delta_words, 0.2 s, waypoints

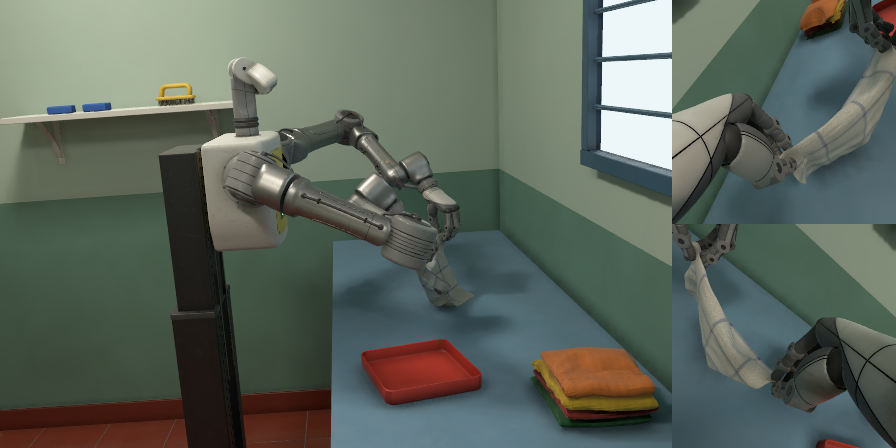R 190 504 1725, 1 100 0, 100 -1 2, 0, tips 18 44 133, 25 59 135, 7 62 135, -11 55 131. L 288 496 1932, 0 100 0, -70 0 71, 0, tips 18 -44 132, 24 -60 135, 6 -61 135, -11 -57 131. Base. Camera 1482, -2 22 98, 100 7 0

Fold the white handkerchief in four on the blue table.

R right 7 up 19 near 9 tipaway 0 open 1t500509497i499495498m500498499r500500500 L left 12 up 17 away 2 ccw 7 close 1t500495498i500504499m500502499r500500500 B500500500
